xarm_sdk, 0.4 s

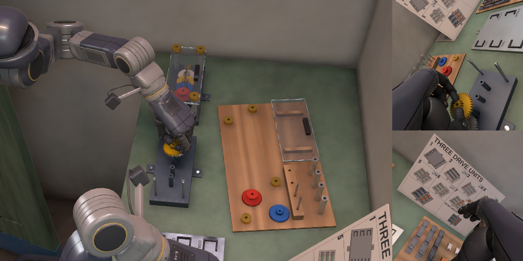R 492 -240 305, 0 0 -100, 100 0 0, 96, tips 15 -12 123, 21 106 124, 4 106 125, -13 107 122, -28 104 102. L 413 204 86, 5 -2 -100, -82 58 -6, 3, tips 18 -33 106, 19 -57 108, 7 -45 64, -10 -42 57, -22 -41 52. Base. Camera 523 -634 1166, -5 64 -77, 100 9 1
right.set_servo_cartesian([491.5, -239.8, 305.1, -179.9, -0.1, 90.0])
right.set_gripper_position(850)
right.move_thumb(14.9, -12.0, 123.1)
right.move_index(21.1, 105.6, 124.2)
right.move_middle(3.9, 106.3, 125.3)
right.move_ring(-12.5, 106.7, 121.6)
right.move_little(-28.2, 104.4, 102.2)
left.set_servo_cartesian([412.7, 203.7, 86.1, -176.8, 0.8, -125.2])
left.set_gripper_position(24)
left.move_thumb(17.9, -33.4, 106.4)
left.move_index(18.7, -57.5, 108.2)
left.move_middle(6.6, -44.6, 64.3)
left.move_ring(-10.3, -41.7, 57.2)
left.move_little(-21.7, -41.4, 52.1)
base.move(0.0, 0.0, 0.0)

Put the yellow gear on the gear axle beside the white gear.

right.set_servo_cartesian([491.4, -239.8, 305.1, -180.0, -0.1, 90.0])
left.set_servo_cartesian([412.7, 203.8, 74.4, -176.8, 0.8, -125.2])
left.set_gripper_position(0)
left.move_thumb(18.6, -36.6, 104.4)
left.move_index(19.4, -52.9, 106.0)
left.move_middle(6.6, -44.6, 64.2)
left.move_ring(-10.5, -41.9, 57.1)
left.move_little(-21.3, -41.4, 52.0)
base.move(0.0, -0.1, 0.0)
